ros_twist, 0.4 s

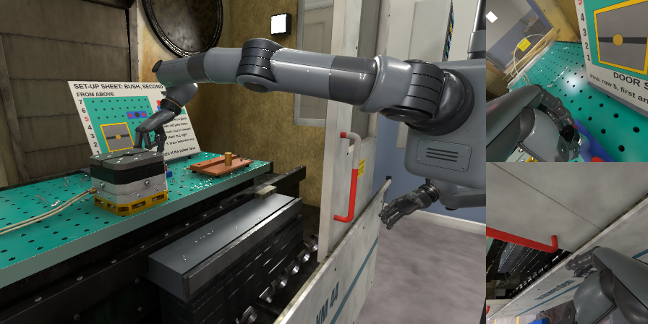R 215 -81 840, -37 92 -8, 78 27 -56, 96, tips 17 -13 122, 29 106 123, 6 107 125, -18 107 121. L 640 560 1029, -1 0 -100, 10 -99 0, 21, tips 17 -28 123, 25 -66 124, 6 -65 124, -13 -40 62. Base. Camera -203 789 1216, 81 -53 -25, -55 -83 -1

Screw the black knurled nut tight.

right_twist: {linear: {x: 0.000, y: 0.000, z: 0.000}, angular: {x: 0.00, y: 0.00, z: 0.00}}
right_gripper: {position: 0.096}
right_thumb: {thumb_x: 0.000, thumb_y: 0.000, thumb_z: 0.000}
right_index: {index_x: 0.000, index_y: 0.000, index_z: 0.000}
right_middle: {middle_x: 0.000, middle_y: 0.000, middle_z: 0.000}
right_ring: {ring_x: 0.000, ring_y: 0.000, ring_z: 0.000}
left_twist: {linear: {x: 0.001, y: 0.002, z: 0.001}, angular: {x: -0.01, y: 0.00, z: -2.10}}
left_gripper: {position: 0.005}
left_thumb: {thumb_x: 0.001, thumb_y: -0.010, thumb_z: -0.004}
left_index: {index_x: -0.002, index_y: 0.002, index_z: -0.002}
left_middle: {middle_x: 0.000, middle_y: 0.006, middle_z: -0.002}
left_ring: {ring_x: 0.000, ring_y: -0.002, ring_z: -0.007}
cmd_vel: {linear: {x: 0.000, y: 0.000}, angular: {z: 0.000}}
